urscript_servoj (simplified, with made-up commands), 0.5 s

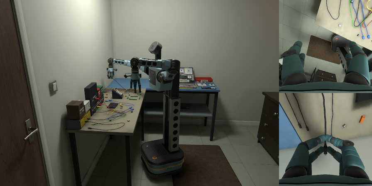R joints 99 78 -88 59 84 -95 -75, 448 -646 995, 6 -4 -100, 58 82 0, 0, tips 19 -5 128, 19 5 128, -19 10 130, -19 -10 130. L joints -5 121 21 103 124 -96 111, 410 365 1134, 0 0 -100, -1 -100 0, 112, tips 19 66 131, 19 -66 131, -19 -66 131, -19 66 131. Torso joints 670. Base. Camera 826 1818 1600, -28 -91 -31, -95 30 -1
right: servoj([1.7234, 1.3693, -1.5347, 1.0298, 1.4746, -1.6631, -1.3018])
right: rq_move(255)
right: set_thumb([0.019, -0.005, 0.128])
right: set_index([0.019, 0.005, 0.128])
right: set_middle([-0.019, 0.010, 0.130])
right: set_ring([-0.019, -0.010, 0.130])
left: servoj([-0.0915, 2.1091, 0.3739, 1.7927, 2.1563, -1.6681, 1.9451])
left: rq_move(0)
left: set_thumb([0.019, 0.066, 0.131])
left: set_index([0.019, -0.066, 0.131])
left: set_middle([-0.019, -0.066, 0.131])
left: set_ring([-0.019, 0.066, 0.131])
set_torso([0.670])
set_base([0.000, 0.000, 0.0000])

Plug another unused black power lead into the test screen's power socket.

right: servoj([1.8974, 1.3580, -1.4108, 1.1437, 1.3068, -1.7896, -1.1735])
right: set_thumb([0.019, 0.021, 0.110])
right: set_index([0.019, -0.032, 0.095])
right: set_middle([-0.019, -0.032, 0.093])
right: set_ring([-0.019, 0.032, 0.093])
set_base([0.000, 0.000, -0.0005])
